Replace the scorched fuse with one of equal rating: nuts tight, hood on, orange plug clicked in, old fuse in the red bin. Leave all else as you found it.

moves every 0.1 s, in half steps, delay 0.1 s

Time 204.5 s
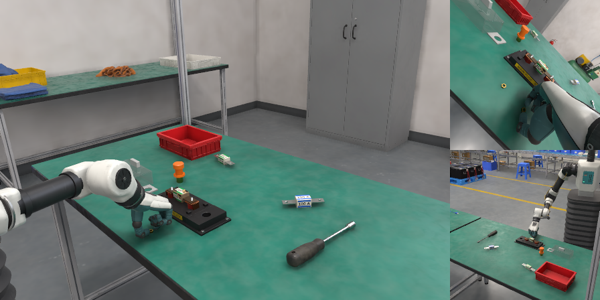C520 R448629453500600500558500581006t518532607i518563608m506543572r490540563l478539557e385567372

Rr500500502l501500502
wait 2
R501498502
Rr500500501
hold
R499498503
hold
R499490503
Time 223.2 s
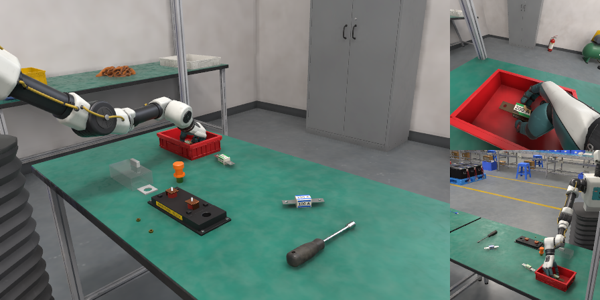C520 R459622599467587538576500565038t515520624i523573625m506573625r490541565l479539559e404568503

R498446496
R500420496
R502404490t500494500i500506500m500506500
R519408472501504502500
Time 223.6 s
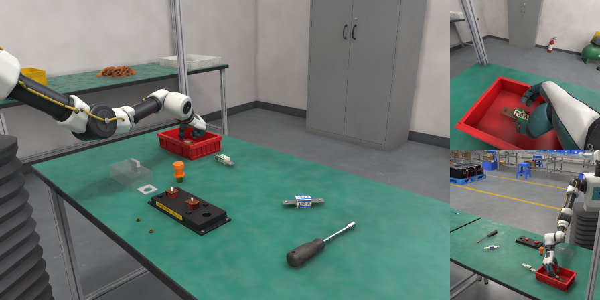C520 R459612598467587538576500565038t515520624i523573625m506573625r490541566l478539559e405570501

R535428450503506503500
R551462431506506504500
R561488420506506504500
R564502416504506505500
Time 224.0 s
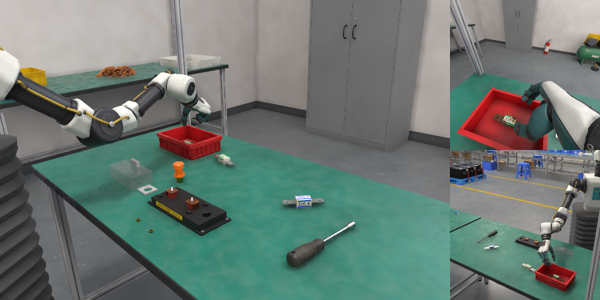C520 R467597589468585542578499562049t515515624i523579625m506579625r490541566l478539559e412572491

R564502416504506505500i500500501
R564502416506506504500
R562502417506506504500
R562502415504508505500
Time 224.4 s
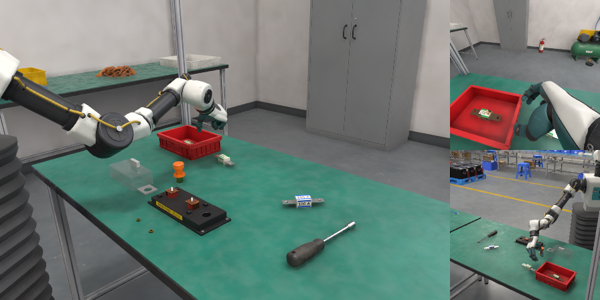C520 R481599571467583546581499558050t515515624i523579626m506579625r490541566l478539559e423571474

R562502417503508503500
R557502424505506502500
R550502433503506503500
R535500450503504501500
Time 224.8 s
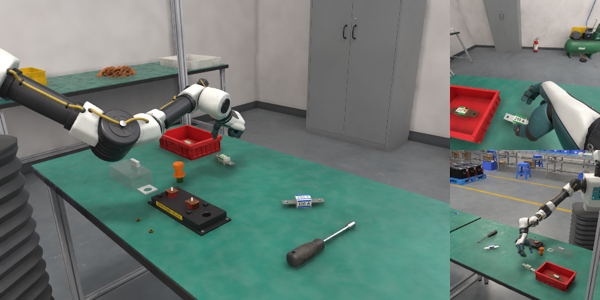C520 R495600554468580551584500554050t515515624i523579626m506579625r490541566l478539559e431566459

R522498469503502501500
R507498486
hold
hold
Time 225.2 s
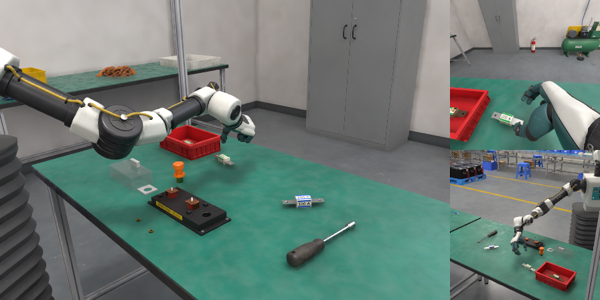C520 R501600546468578553585500552050t515515624i523579626m506579625r490541566l478539559e434562454

hold
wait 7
R496494500
hold
R497496499
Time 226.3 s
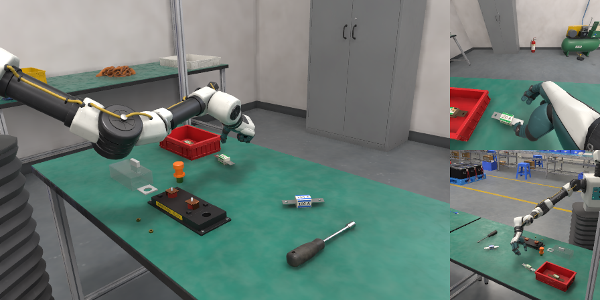C520 R501600546468579553585500552050t515515624i523579626m506579625r490541566l478539559e434562454

hold
R494498502
R488512514
R479532526
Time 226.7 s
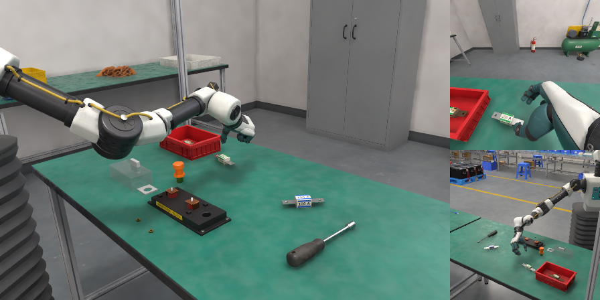C520 R501601547468579553585500552050t515515624i523579626m506579625r490541566l478539559e434563455

R472550540
R467560549
R470554543499498498500
R481542526
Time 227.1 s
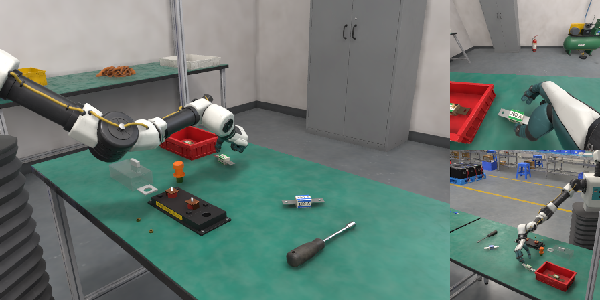C520 R495613556467579553585500553050t515515624i523579626m506579625r490541566l478539559e428569464

R488532514
R490530507
R493524503
R493520503
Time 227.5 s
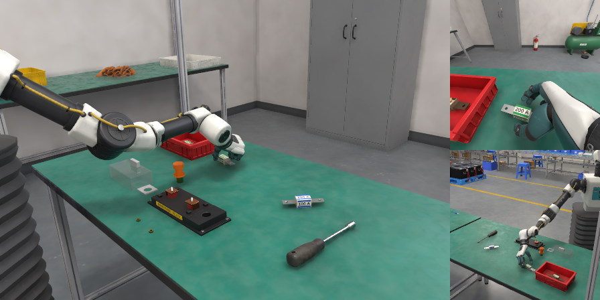C520 R493621559467579552585500553050t515515624i523579626m506579625r490541566l478539559e425570471

hold
R496498500
Rt500505500i500495499m500495500
hold
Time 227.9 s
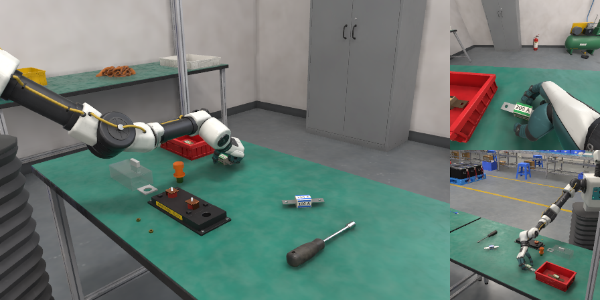C520 R493623560468579552585499553049t515515624i523579626m506579625r490541566l478539559e424570473

Rt500505500i500495500
Rt500504500i500496500m500495500
R495498498t500503500i500496500m500495500
Rt500503500i500495500m500495500
